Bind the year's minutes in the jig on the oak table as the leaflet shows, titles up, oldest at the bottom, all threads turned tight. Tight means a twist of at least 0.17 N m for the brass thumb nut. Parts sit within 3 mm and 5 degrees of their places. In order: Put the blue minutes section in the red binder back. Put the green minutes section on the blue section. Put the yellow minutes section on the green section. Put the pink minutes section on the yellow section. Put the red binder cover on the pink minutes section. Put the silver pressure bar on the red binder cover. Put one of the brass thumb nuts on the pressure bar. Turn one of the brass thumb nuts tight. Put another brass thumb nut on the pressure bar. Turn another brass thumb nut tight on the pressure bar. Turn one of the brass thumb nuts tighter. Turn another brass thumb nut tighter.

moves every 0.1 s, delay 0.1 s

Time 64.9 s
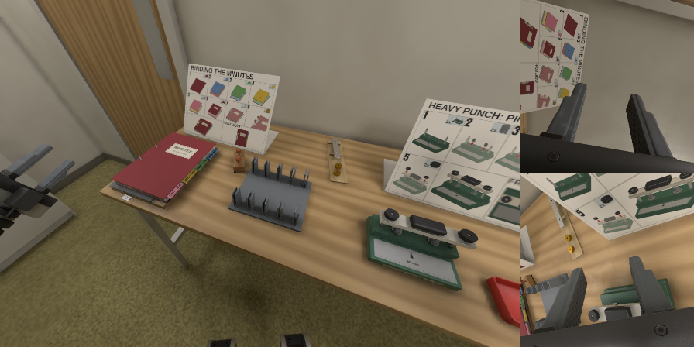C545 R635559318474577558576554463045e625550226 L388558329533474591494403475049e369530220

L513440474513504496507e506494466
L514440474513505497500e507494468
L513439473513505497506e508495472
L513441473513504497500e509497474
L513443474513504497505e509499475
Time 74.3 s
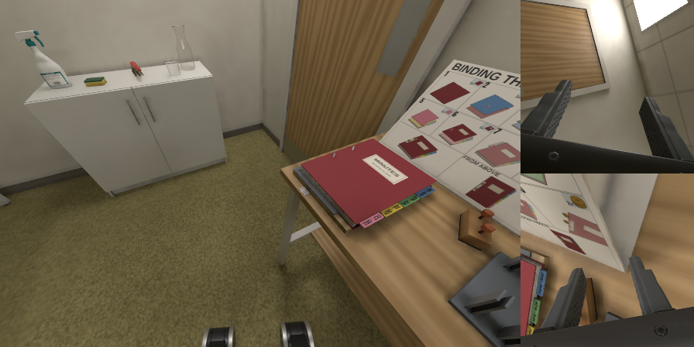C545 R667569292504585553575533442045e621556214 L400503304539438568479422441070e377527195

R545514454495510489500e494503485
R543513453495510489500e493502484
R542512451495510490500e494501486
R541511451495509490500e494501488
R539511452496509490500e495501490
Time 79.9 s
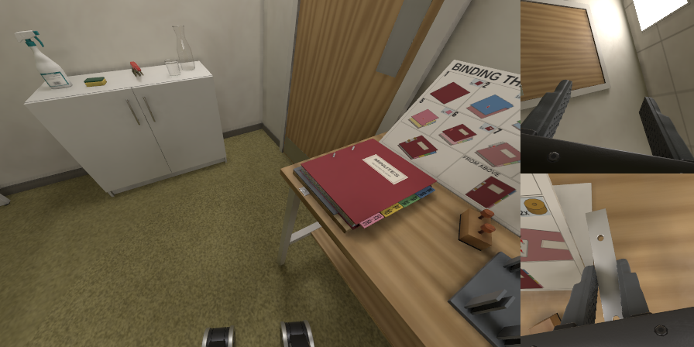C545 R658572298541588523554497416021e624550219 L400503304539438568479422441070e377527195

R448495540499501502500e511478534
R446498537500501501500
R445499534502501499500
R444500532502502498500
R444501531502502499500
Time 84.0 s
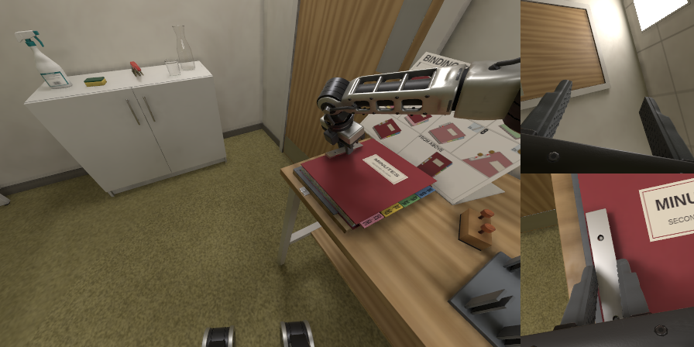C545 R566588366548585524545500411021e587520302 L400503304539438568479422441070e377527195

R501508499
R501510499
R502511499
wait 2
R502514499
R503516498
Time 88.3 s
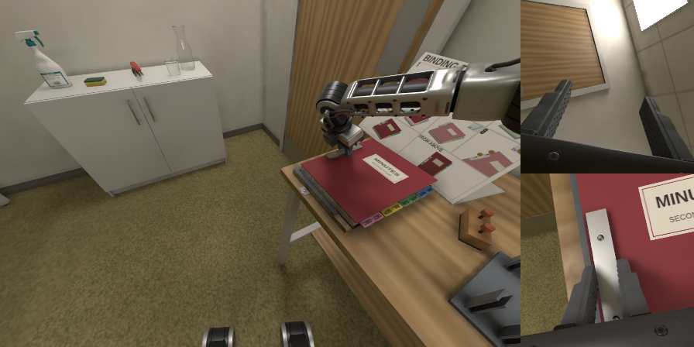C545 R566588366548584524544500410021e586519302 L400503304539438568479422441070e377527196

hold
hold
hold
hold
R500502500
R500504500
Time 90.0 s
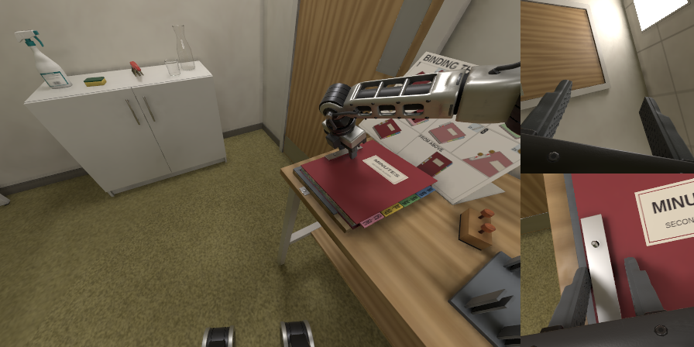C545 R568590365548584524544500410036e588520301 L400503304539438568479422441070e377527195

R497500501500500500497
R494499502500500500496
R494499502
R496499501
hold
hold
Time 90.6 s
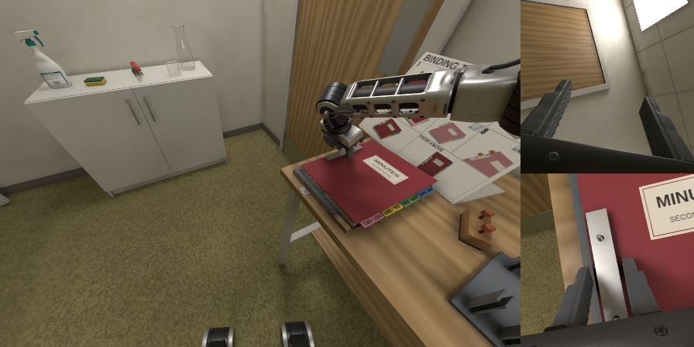C545 R566590366548584524544500410032e586520302 L400503304539438568479422441070e377527195

R500500500500500500468
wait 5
R500501500
R500502500
R500503500
R500505500
R500507500
hold
hold
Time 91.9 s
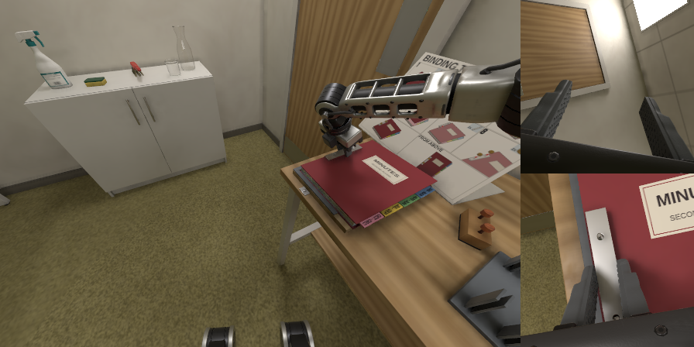C545 R566590366549584524544500410021e586520303 L400503304539437568479422440070e377527196

R500504500
R500501500
R499500500
R499499500
hold
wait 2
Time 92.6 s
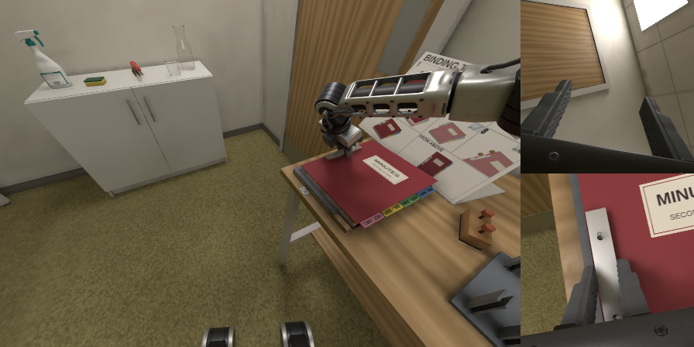C545 R566589366548584524544500410021e586520302 L400503304539438568479422441070e377527195

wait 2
R501500500
R501501500
R501503500
R500504499
R500506499
hold
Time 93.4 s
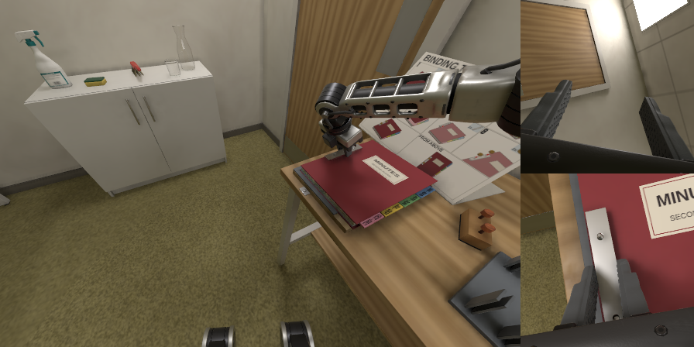C545 R566590366548584524544500410021e586520302 L400503304539437568479422441070e377527196

R500506499
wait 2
R500504499
R499503499
R498502499
hold
R498502499
hold
R499503499
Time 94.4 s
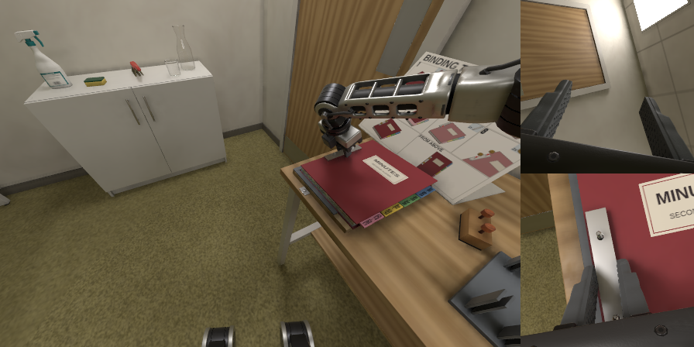C545 R566590365549584524544500410021e586520302 L400503304539438568479422441070e377527195

R500505500
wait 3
R500503500
R500501500499499501515
R500500500
R500500500500500500500
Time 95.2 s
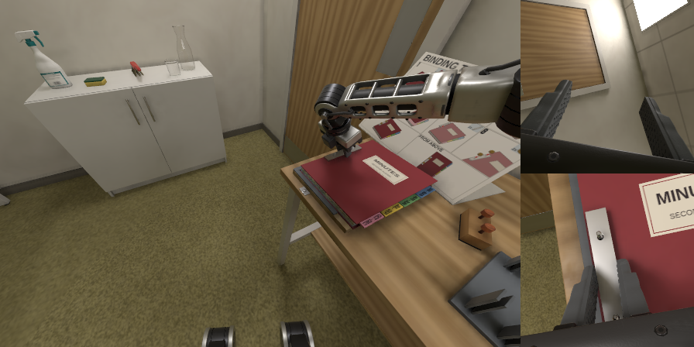C545 R566590365548585524545500411036e586520302 L400503304539438568479422441070e377527195

R500500500
R499499500
R494490497
R489480495
R489473492500499501500
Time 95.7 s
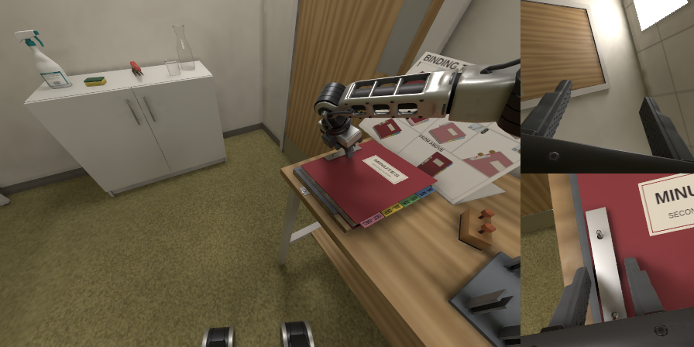C545 R564587365548584524545500411036e586518302 L400503304539438568479422441070e377527195

R495473490501497502504
R515480489505490505500
R534489488508482508503e557494460
R546496486509477510500e568503443
R549498485510476510500
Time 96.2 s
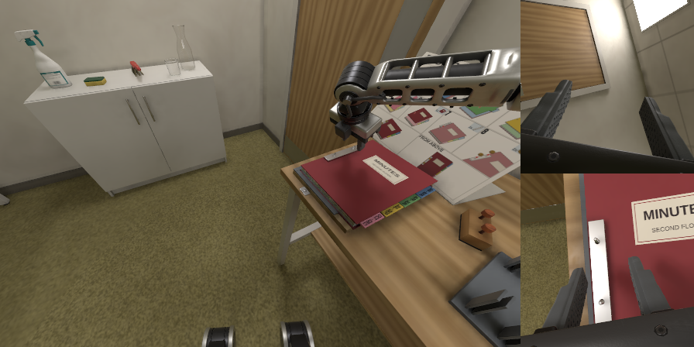C545 R571577359535585539561511421043e607514286 L400503304539438568479422441070e377527195

R550499481512477507500
R551499477514479503500
R550499473516482499500
R548499470518484496500
R546499467519484494500
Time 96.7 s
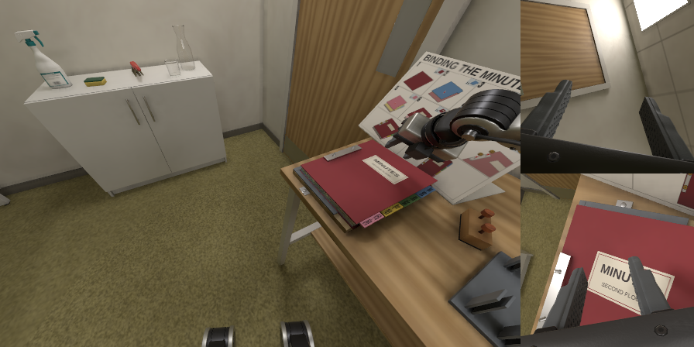C545 R597576347508573568584531456043e628531243 L400503304539438568479422441070e377527195

R545499466517484494500
R543498465511487496500
R541497466505490497500
R541496466502490498500e488502463
R541495466500490498500e488507470
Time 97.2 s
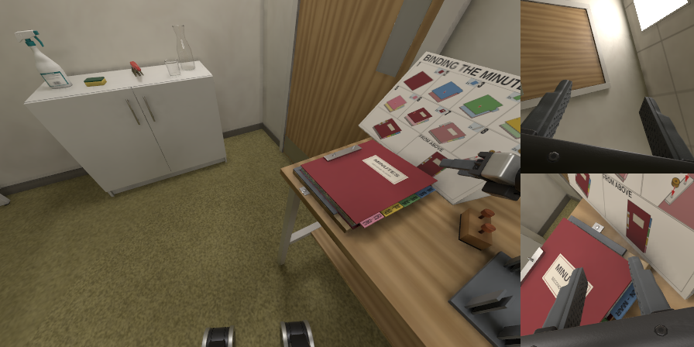C545 R620575329495557582594531484043e624539210 L400503304539438568479422441070e377527195

R540494470502489501500e489516479
R539495477507489505500e491527492
R535495488512490509500e494532504
R527497500515491512500
R520498506515493512500
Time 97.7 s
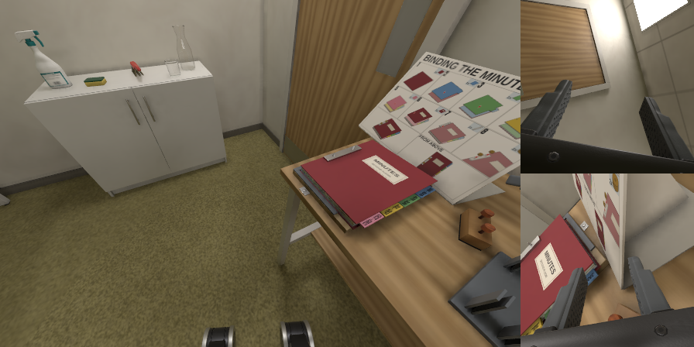C545 R641572317475545586592540506043e620552208 L400503304539438568479422441070e377527196

R514498507512496509500
R509498505508498506500
R506499504505498504500
R504500502
R502500501501500501500
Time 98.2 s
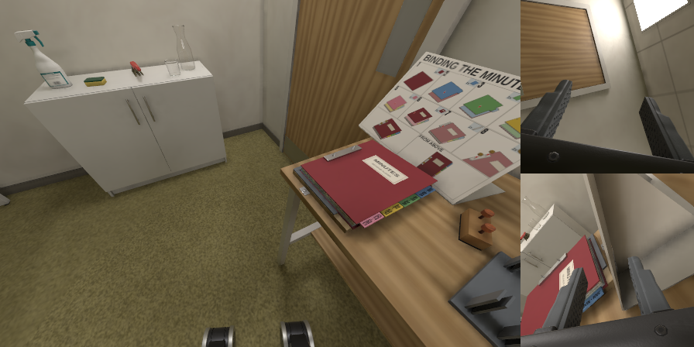C545 R647571320464526590585550520043e621557215 L400503304539438568479422441070e377527195

R500500500
hold
hold
R496503509500500500493
R492505518500500500484
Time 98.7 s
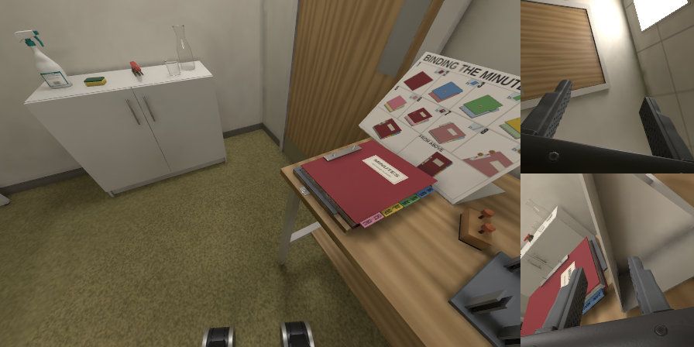C545 R647571320464525590584550520043e621557216 L400503304539438568479422441070e377527195

R490506523
R491506522500500500495
R493505518
R494503513
R496502509
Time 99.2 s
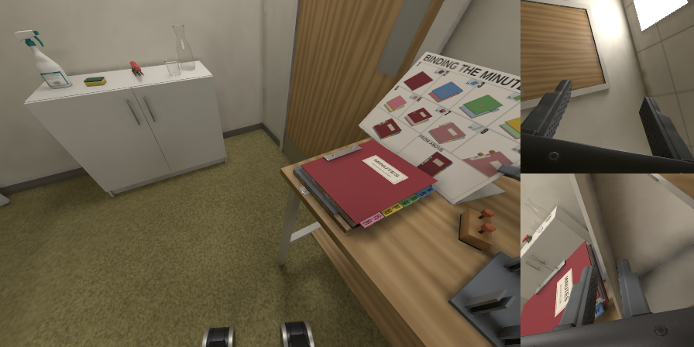C545 R642574331464525590584550520022e622557222 L400503304539438568479422441070e377527195

R497502506
hold
R499500501500500500497
hold
R500500500499500500481
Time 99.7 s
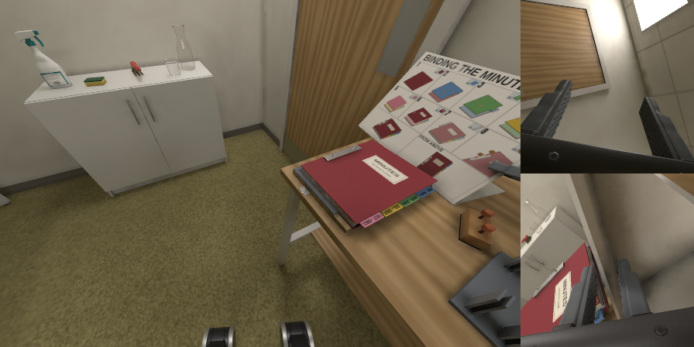C545 R641575333464525590584550520019e623557223 L400503304539438568479422441070e377527195

hold
hold
hold
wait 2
R506500493500499500500e498503499
R512500485500498500500e499503499
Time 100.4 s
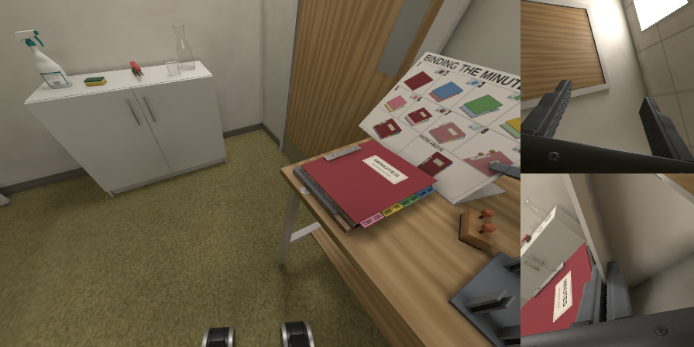C545 R642575333464525590584550520003e622557223 L400503304539438568479422441070e377527195

R516500481500498500500e500500498
R516499481499498500500e501498499
R517499482499498500500
R517499482500498500500
R516500482500498500500
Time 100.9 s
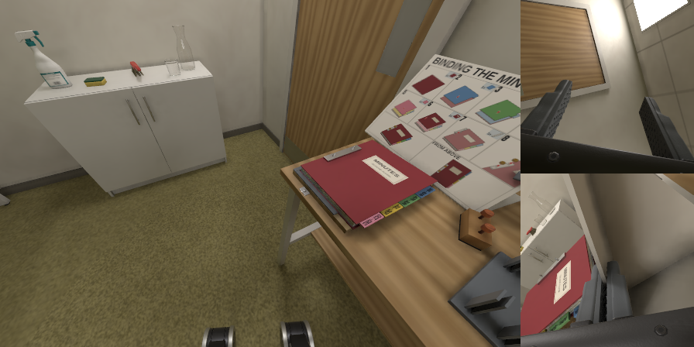C545 R650575323459525588583550525003e623556223 L400503304539438568479422441070e377527195

R516499482500497500500
R516500482500497500500
R515500483500498500500
R513500486500499500500
R510500489499499500500
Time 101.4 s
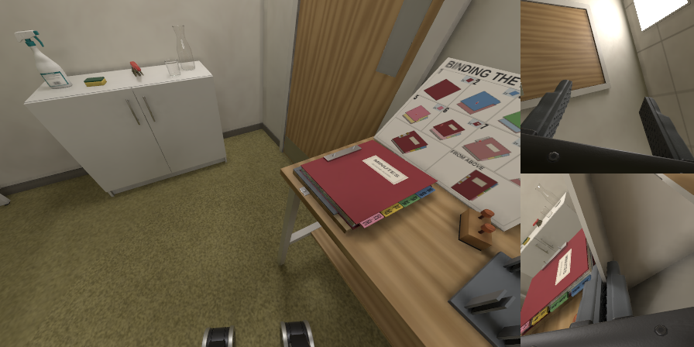C545 R658575313454525585582550529003e624553226 L400503304539438568479422441070e377527195

R507500492499499500500
R505501494
hold
hold
R500500500
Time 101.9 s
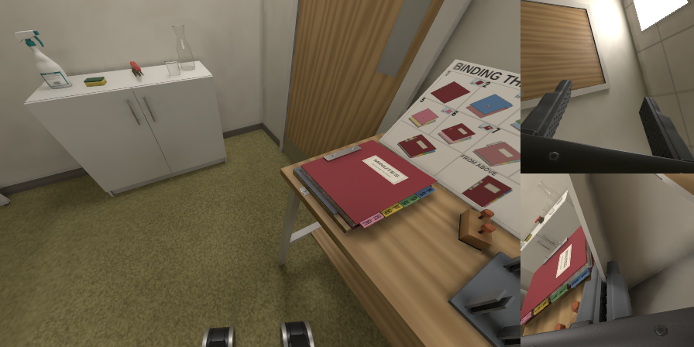C545 R661575310453525585581550531003e625552227 L400503304539438568479422441070e377527195

hold
R500500500500500500522
hold
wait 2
R501500499
R506497491
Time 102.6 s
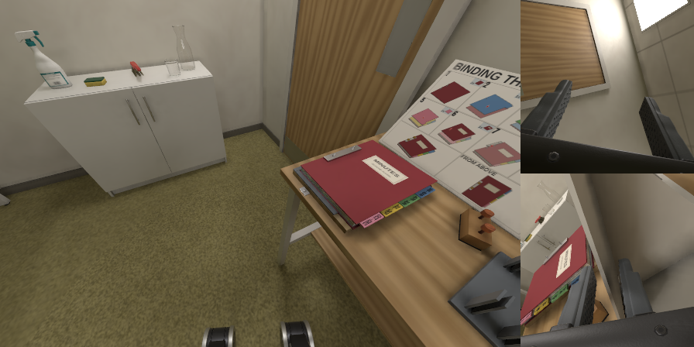C545 R661575310453525585581550531025e625552227 L400503304539438568479422441070e377527195

R510495482499500500500
R513495475497501499500
R513498471494502499506
R513503464487505498500
R513508456480508496509e495490465
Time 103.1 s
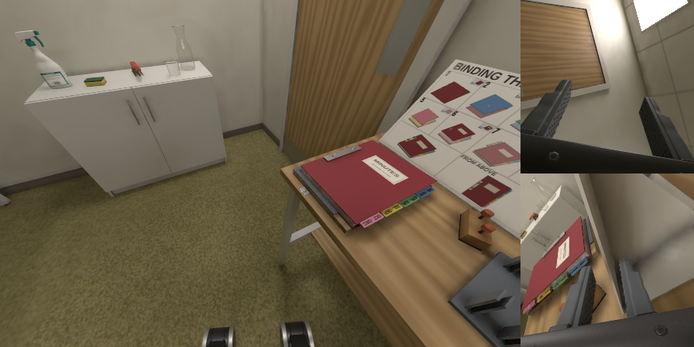C545 R667574296457535583583551522031e625548222 L400503304539438568479422441070e377527195

R514509449475510494500e493488462
R515509446474511494504e493483465
R515509445473511494500
R514508444473510494500
R512506447473510494500
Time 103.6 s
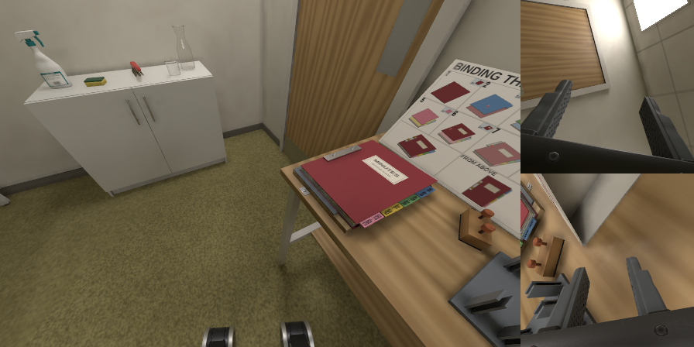C545 R675579267477574563589542482039e621538204 L400503304539438568479422441070e377527195

R510505450473510494500
R508504451473509494500e494475487
R508502451472509494500e495478491
R507501456474508495500e495478495
R505500462478507495500e497479497
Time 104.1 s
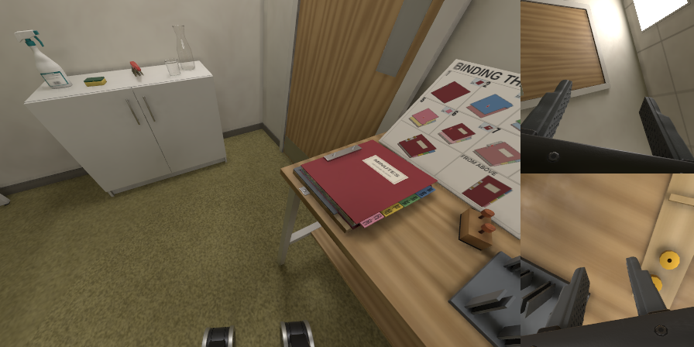C545 R680580242494598521586516452039e618525197 L400503304539438568479422441070e377527195

R504500470483506496500e497484498
R503499478488504497500e497490498
R501500486492502499500
R501500492495502500500
R501500496
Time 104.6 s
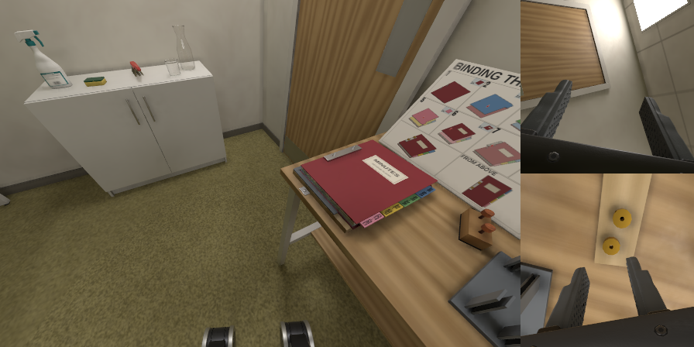C545 R681580231500600501583501444039e617519197 L400503304539438568479422441070e377527195

hold
hold
R500500500500500499500
hold
hold
R500512500
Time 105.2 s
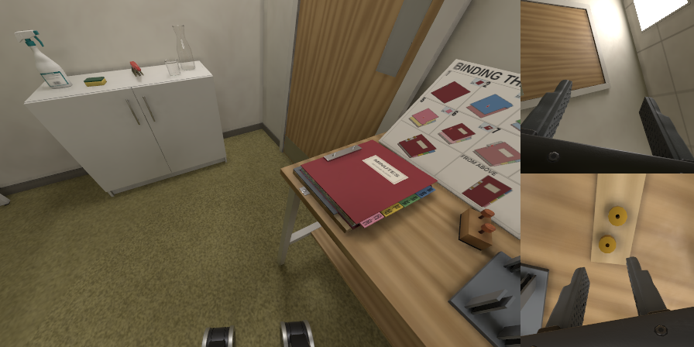C545 R681580230500600500582500443039e617519197 L400503304539438568479422441070e377527195

R501523501
R502528502
R501527501500500500497
R501524500
R501521500
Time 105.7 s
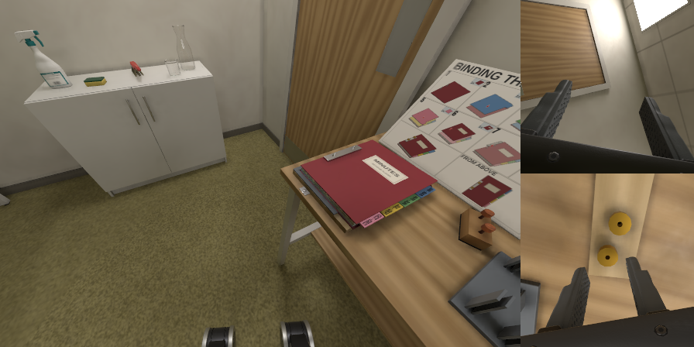C545 R681592231500600500582500443036e619524198 L400503304539438568479422441070e377527195

R500517500
R500513500
R500509500
R500507500
hold
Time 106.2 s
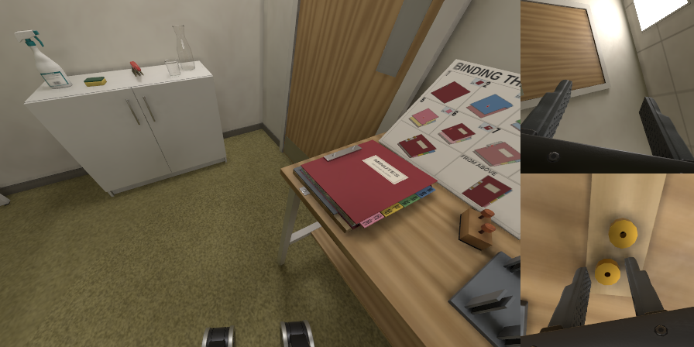C545 R682600231500600500582500443036e619526199 L400503304539438568479422441070e377527195

R500501500
R500500500500500500464
hold
hold
hold
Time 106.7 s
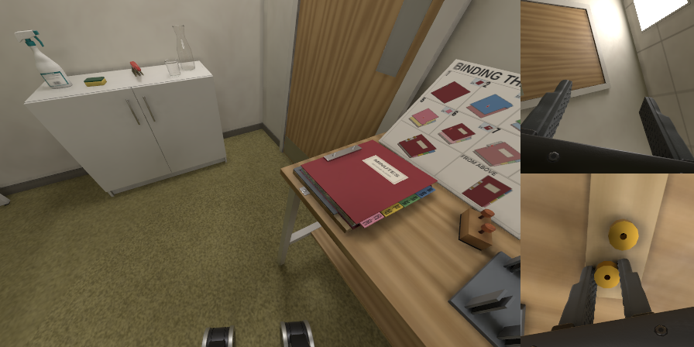C545 R682600231500600500582500443023e619526199 L400503304539438568479422441070e377527195

hold
hold
R500487500
R500474500e499494497
R500466500
R499465502500499501500
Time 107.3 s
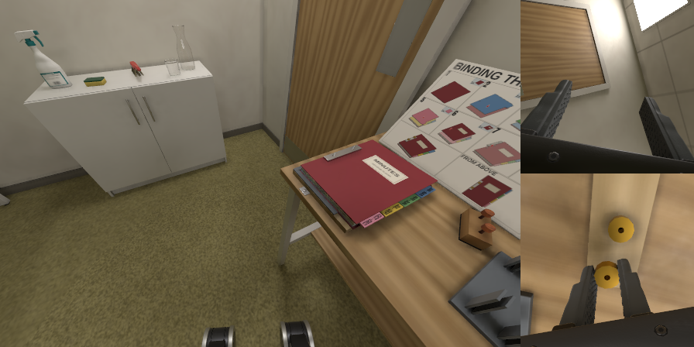C545 R682591231501600500582500443022e618523198 L400503304539438568479422441070e377527195

R496467509500495501500
R492472519502489501500
R485480535504479501500
R479488549505469501500e504503506
R475492557506464501500
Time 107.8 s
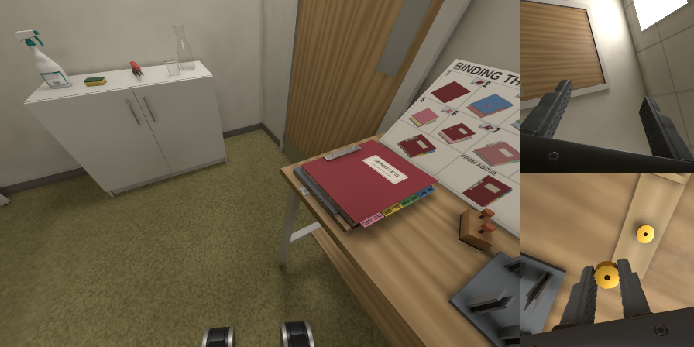C545 R676578245498600504596503470022e619520199 L400503304539437568479422441070e377527195

R474492559507464502500
R472491558507464502500
R471491558506463502500
R470491557506463501500e511509526
R469491556507464500500
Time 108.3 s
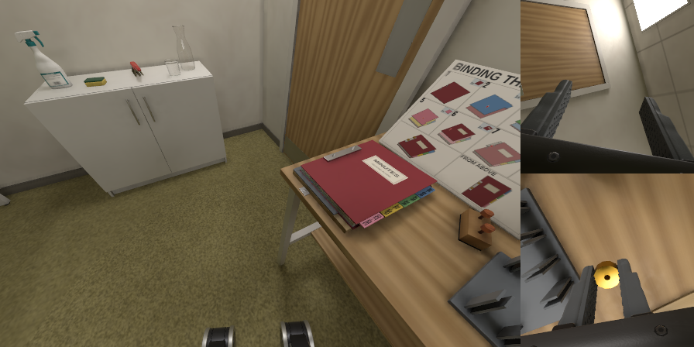C545 R661574276490599512592505538022e624522210 L400503304539438568479422441070e377527195

R467489554508464500500
R466489553507464500500
R465490553507464500500
R464491553507465499500
R463493552507465499500
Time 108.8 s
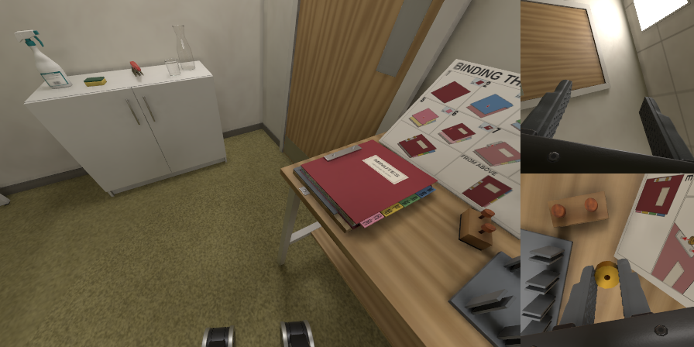C545 R642568304481597515549496587022e628526229 L400503304539438568479422441070e377527195

R461497550506464499500
R460502548505464499500
R459505547505464498500
R459507547505465498500
R459508547505465498500e486505551
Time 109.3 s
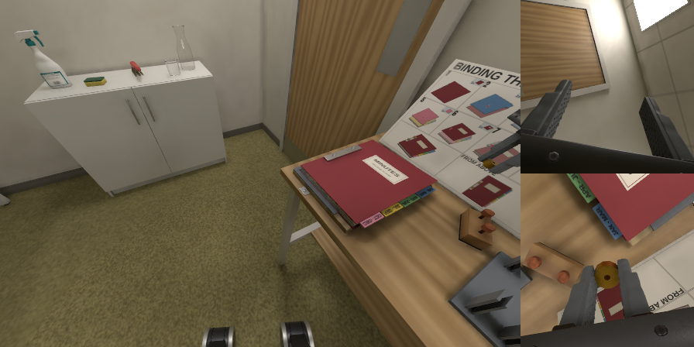C545 R621569330475596510484486598022e626531255 L400503304539438568479422441070e377527195

R458508545505465498500e482502552
R457507544505464497500
R456506542504463494500
R455504541504461490500
R455502541504460489500
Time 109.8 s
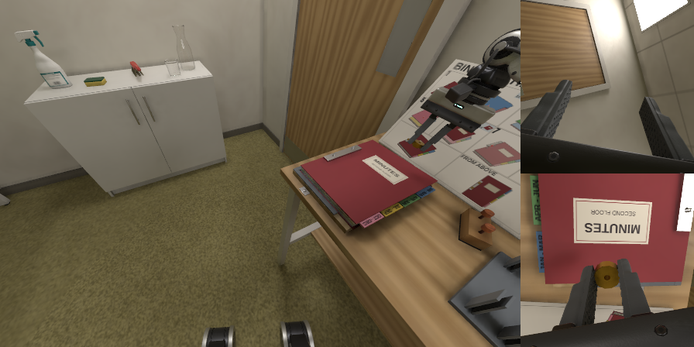C545 R597572354481598501425485564022e612532282 L400503304539438568479422441070e377527195

R455502539503461489500
R460503535504462489500
R467505529504466490500
R476510522503477493500
R482515516501489497500
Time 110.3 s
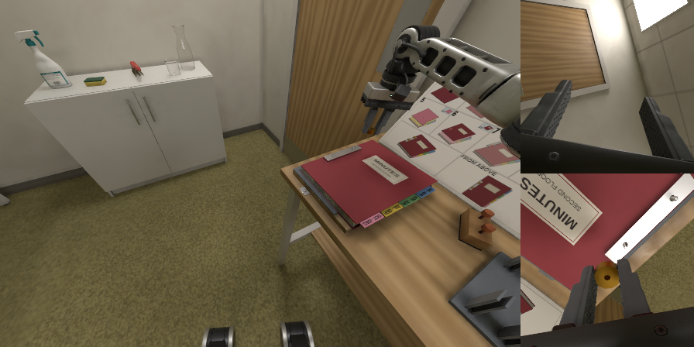C545 R578575371499600500400499507022e591530300 L400503304539438568479422441070e377527195

R490518509500496499500
R497517503
R500513500
R501508499
R500504499
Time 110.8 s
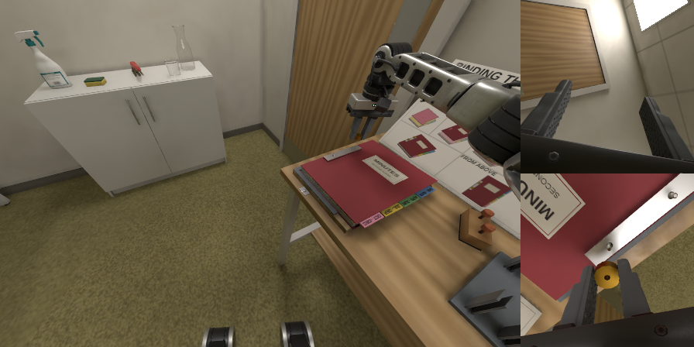C545 R575583373500600500400500503022e588533302 L400503304539438568479422441070e377527195

R500502500
hold
hold
R497501493500496500500
R495503488500492500500
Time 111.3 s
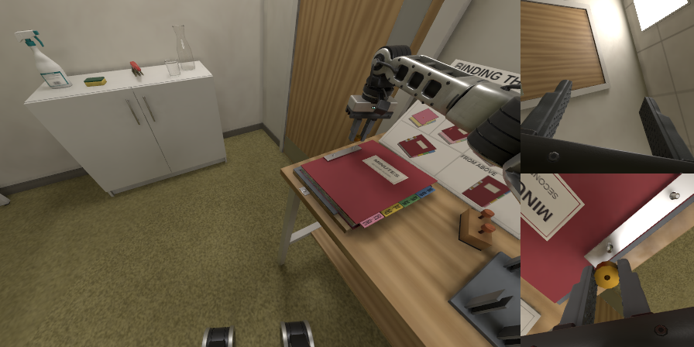C545 R575583372500600500400500501022e589533301 L400503304539438568479422441070e377527195

R496505490
R498506495500498501500
R499506499
R500504500
R500504500
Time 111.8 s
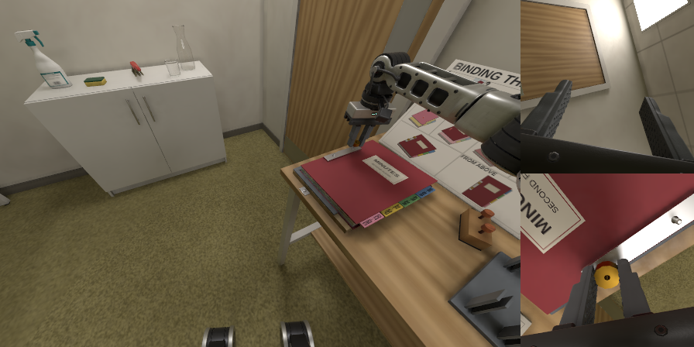C545 R574586369499600500400499496022e592535300 L400503304539438568479422441070e377527195

R500504500
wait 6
R499499500
hold
hold
R500501500
R500503500
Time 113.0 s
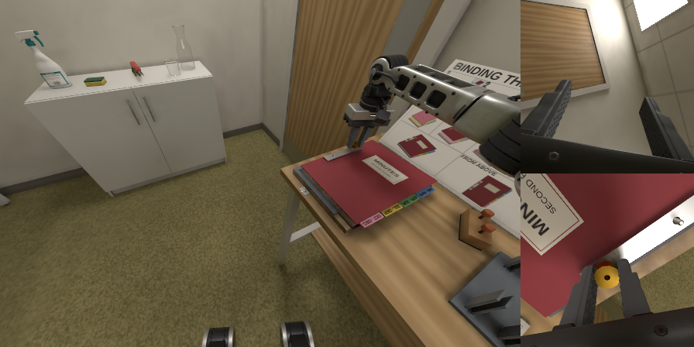C545 R574587369500600500400500496022e592535300 L400503304539438568479422441070e377527195

R500504500
R500504500
hold
hold
R499500499500524500500
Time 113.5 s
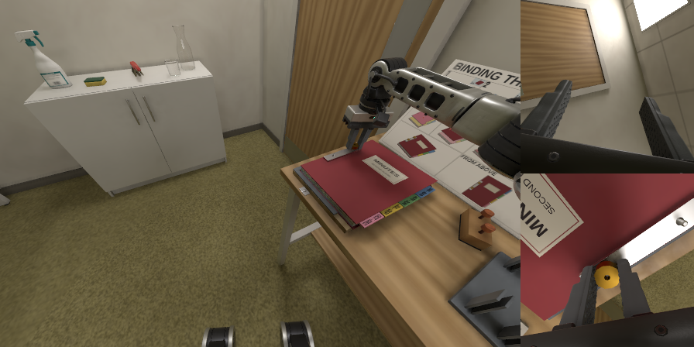C545 R574589369500600500400500496022e592536299 L400503304539438568479422441070e377527195

R499500499500549500500
R499500499500559500500
R499500499500560500500
R499500499500561500500
R499500499500561500500
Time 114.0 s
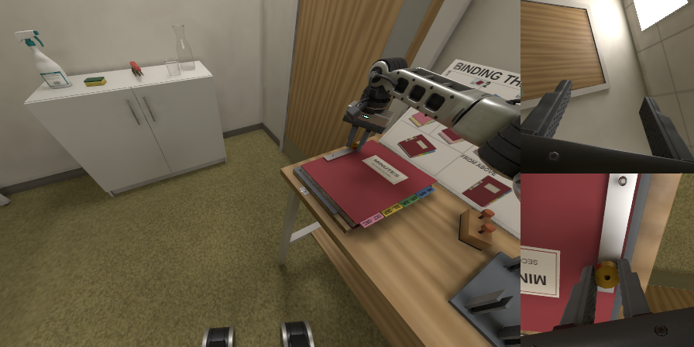C545 R574589369500600500443499582022e592537299 L400503304539438568479422441070e377527195

R499500499499561500500
R499500499499560500500
R499500499500560500500
R499500499500561500500
R499500499499561500500
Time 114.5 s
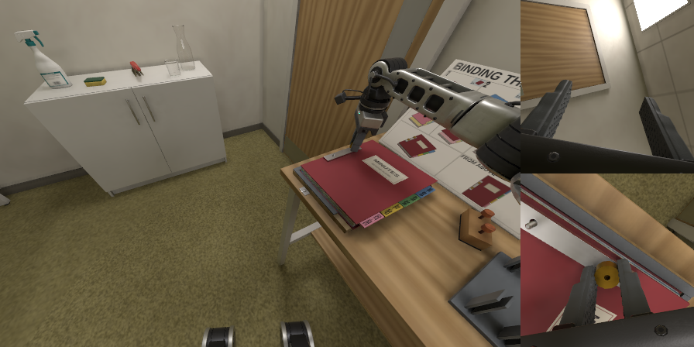C545 R574589369500600500548500588022e592538299 L400503304539438568479422441070e377527195

R499500499499561500500
R499500499500561500500
R499500499500560500500
R499500499499560500500
R499500499499561500500
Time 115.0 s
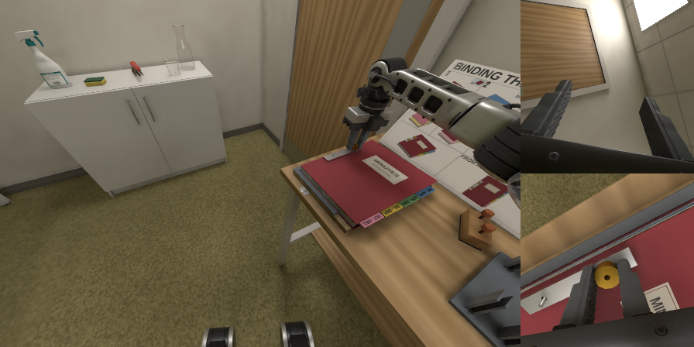C545 R574589369500600500600500497022e592538299 L400503304539438568479422441070e377527195

R499500499500561500500
R499500499500561500500
R499500499500561500500
R499500499500560500500
R499500499500560500500
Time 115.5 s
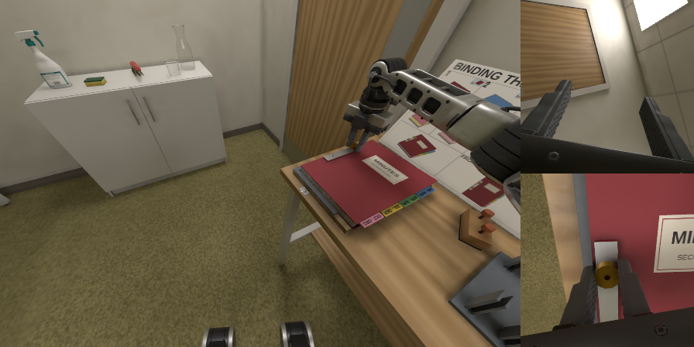C545 R574589369500600500542500409022e591540299 L400503304539438568479422441070e377527195

R499500499500561500500
R499500499500561500500
R499500499500561500500
R499500499500561500500
R499500499500556500500
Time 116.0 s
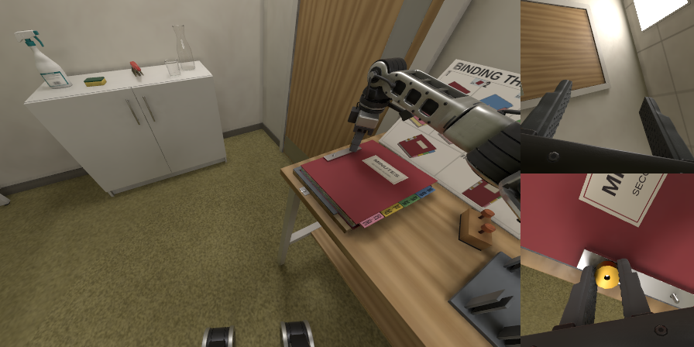C545 R574589369500600500437500423022e591541299 L400503304539438568479422441070e377527195

R499500499500536500500
R499500499500514500511
hold
hold
hold
